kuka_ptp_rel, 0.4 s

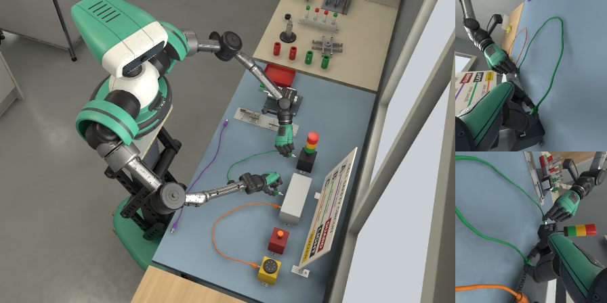R joints 57 19 -88 66 73 -24 -58, 544 42 47, 52 1 -85, -3 100 -1, 1, tips 16 36 124, 16 59 126, 7 45 63, -10 43 55, -22 42 51. L joints 55 49 -82 66 128 -38 -123, 542 241 49, 50 -5 -87, 11 99 1, 2, tips 16 -35 124, 16 -58 126, 7 -46 62, -10 -44 56, -22 -42 50. Torso joints 428. Base. Camera 672 -908 1681, -19 54 -82, 93 36 2

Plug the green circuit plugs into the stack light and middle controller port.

R: PTP_REL {A1 0.14, A2 -1.66, A3 0.86, A4 -3.47, A5 4.08, A6 -0.33, A7 -4.85}
R: GRIP(0.2)
L: PTP_REL {A1 0.27, A2 -2.36, A3 0.90, A4 -3.95, A5 0.22, A6 -1.70, A7 -1.08}
L: GRIP(0.0)
